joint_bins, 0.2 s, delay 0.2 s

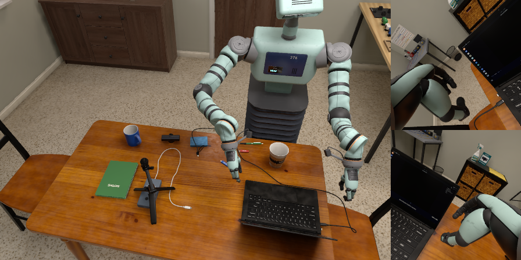R joints 65 40 -41 72 75 -71 64, 670 -151 222, 1 34 -94, 100 -2 0, 21, tips 12 16 105, 13 63 105, 5 37 62. L joints 59 11 9 66 29 -99 43, 683 234 213, 0 0 -100, -99 -17 0, 13, tips 15 -22 90, 15 -57 92, 6 -37 63. Torso joints 264. Base. Camera 1382 -144 1151, -70 -17 -69, -20 98 -4

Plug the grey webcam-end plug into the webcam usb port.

128 128 128 128 128 128 128 68 128 128 128 128 128 128 128 128 128 128 128 128 128 128 128 128 117 128 142 138 129 113 137 126 121 150 128 128 128 128
